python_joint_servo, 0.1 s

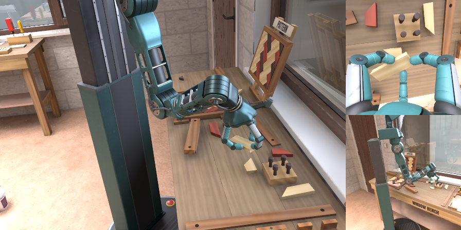R joints 11 7 117 50 -113 92, 445 27 904, 28 7 -96, 12 -99 -4, 36, tips 0 -29 137, 21 12 136, -22 13 137. Torso joints 705. Base. Camera 797 -717 1479, -57 66 -48, 78 61 -10
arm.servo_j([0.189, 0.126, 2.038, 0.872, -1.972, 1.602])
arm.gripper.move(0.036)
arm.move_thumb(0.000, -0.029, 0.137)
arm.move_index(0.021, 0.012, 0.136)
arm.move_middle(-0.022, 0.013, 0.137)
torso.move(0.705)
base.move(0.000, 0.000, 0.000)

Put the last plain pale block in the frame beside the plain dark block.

arm.servo_j([0.112, 0.030, 2.189, 0.928, -1.976, 1.712])
arm.gripper.move(0.021)
arm.move_thumb(0.000, -0.027, 0.135)
arm.move_index(0.020, 0.012, 0.135)
arm.move_middle(-0.019, 0.010, 0.135)
